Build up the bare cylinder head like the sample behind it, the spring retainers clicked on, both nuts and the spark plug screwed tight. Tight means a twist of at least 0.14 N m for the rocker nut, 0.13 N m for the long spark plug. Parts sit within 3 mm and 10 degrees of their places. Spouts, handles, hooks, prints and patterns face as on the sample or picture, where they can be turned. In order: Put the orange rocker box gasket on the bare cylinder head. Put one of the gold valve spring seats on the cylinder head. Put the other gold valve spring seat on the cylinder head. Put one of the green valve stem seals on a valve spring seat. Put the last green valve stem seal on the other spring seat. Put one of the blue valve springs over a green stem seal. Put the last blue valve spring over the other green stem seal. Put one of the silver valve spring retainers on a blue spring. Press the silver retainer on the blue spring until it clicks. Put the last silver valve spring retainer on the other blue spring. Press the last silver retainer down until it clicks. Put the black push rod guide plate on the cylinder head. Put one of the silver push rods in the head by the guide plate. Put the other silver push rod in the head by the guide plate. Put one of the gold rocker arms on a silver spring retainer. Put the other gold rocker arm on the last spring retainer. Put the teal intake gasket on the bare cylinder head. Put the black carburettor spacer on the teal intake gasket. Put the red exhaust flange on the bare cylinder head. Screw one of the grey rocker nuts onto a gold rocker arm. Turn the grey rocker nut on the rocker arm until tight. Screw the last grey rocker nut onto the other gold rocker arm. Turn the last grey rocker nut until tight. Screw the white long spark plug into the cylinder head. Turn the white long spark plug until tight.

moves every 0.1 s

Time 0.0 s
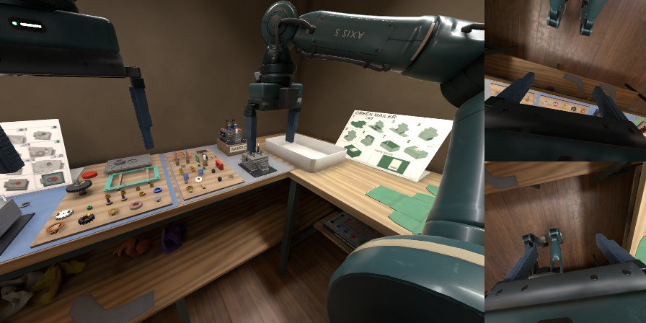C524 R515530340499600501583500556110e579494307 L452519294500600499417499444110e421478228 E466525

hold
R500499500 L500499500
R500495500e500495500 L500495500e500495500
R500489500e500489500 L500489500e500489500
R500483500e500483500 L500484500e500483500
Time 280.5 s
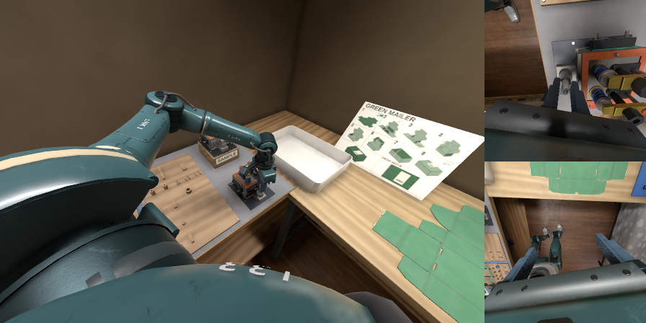C542 R610524247500600501579500438110e599488176 L516631354500600500468500595020e448545346 E538542

L500500500500442500500
L500500500500440500500e500501500
L500500500500440500500
L500500500500440500500
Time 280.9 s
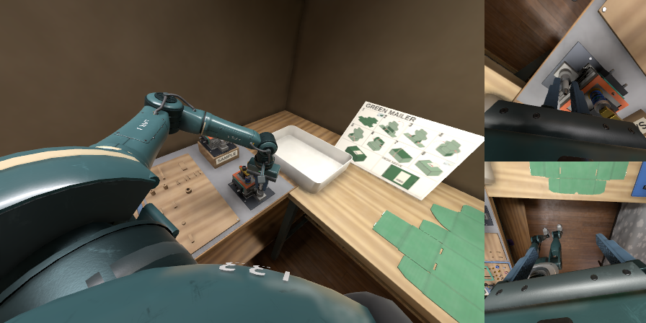C542 R610524247500600501579500438110e599488176 L516631354499600500406500533020e448545346 E538542

L500500500500439500500e500500500
L500500500500439500500
L501500500500440500500
L500500500500439500500
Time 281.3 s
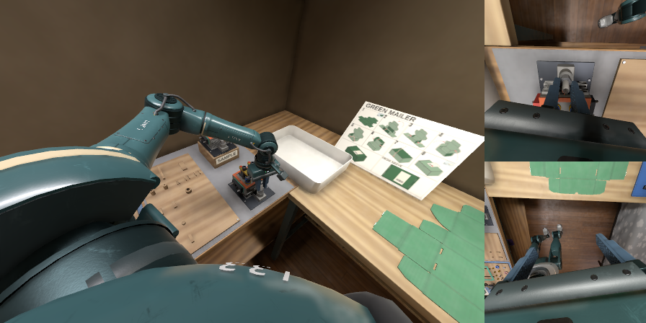C542 R610524247500600501579500438110e599488176 L516630354499600500414499449020e448546346 E538542

L500500500501439500500
L499500500501440500500e499500500
L500500500500440500500
L500500500500440500500
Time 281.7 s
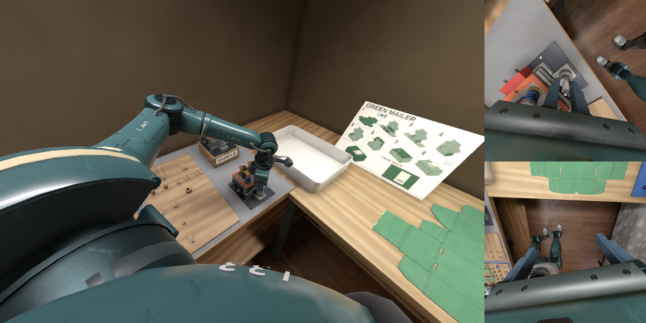C542 R610524247500600501579500438110e599488176 L516630354499600500483500401020e448546346 E538542

L500500500500440500500
L500500500500440500500e500500500
L500500500500440500500
L500500500501439500500
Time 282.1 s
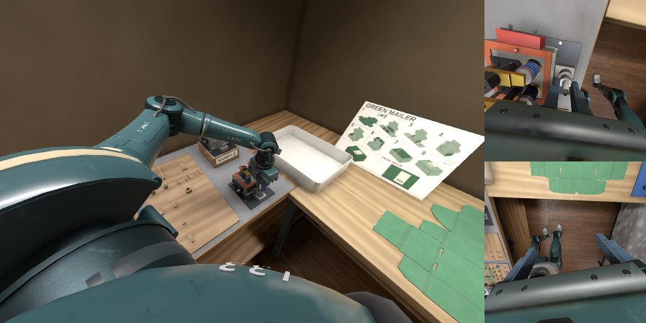C542 R610524247501600501579500438110e599488176 L516630354499600499563500423020e447547346 E538542

L500500500501439500500
L500500500500440500500
L500500500500440500500
L499501500500440500500e499500500
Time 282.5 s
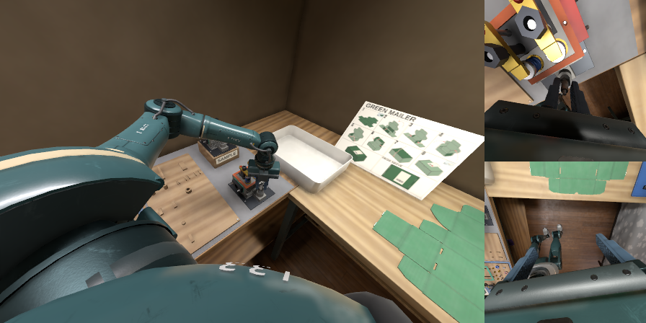C542 R610524247500600501579500438110e599488176 L516630354499600499600501499020e447549345 E538542

L500500500500440500500
L500499500500440500500
L500500500500440500500
L500500500500444500486
